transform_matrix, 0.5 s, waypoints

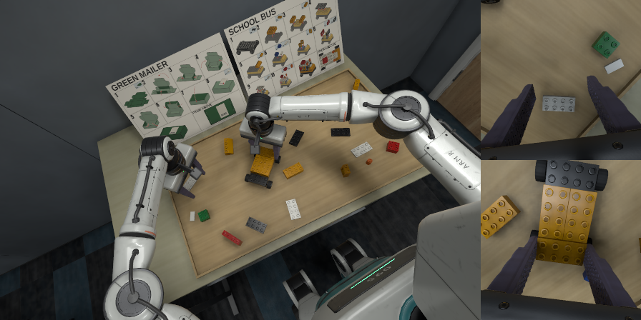R 567 -17 59, 0 0 -100, 78 62 0, 62. L 590 240 94, 0 0 -100, -63 78 0, 73. Base. Camera 240 127 811, 43 -7 -90, -50 -85 -17
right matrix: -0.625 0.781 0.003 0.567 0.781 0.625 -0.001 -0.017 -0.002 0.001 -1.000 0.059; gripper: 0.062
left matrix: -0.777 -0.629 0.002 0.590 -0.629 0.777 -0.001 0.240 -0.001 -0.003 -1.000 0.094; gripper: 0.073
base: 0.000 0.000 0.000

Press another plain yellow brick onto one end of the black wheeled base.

right matrix: -0.625 0.781 -0.001 0.567 0.781 0.625 -0.002 -0.017 -0.001 -0.001 -1.000 0.039; gripper: 0.053
left matrix: -0.777 -0.629 0.001 0.590 -0.629 0.777 0.000 0.240 0.000 -0.001 -1.000 0.093
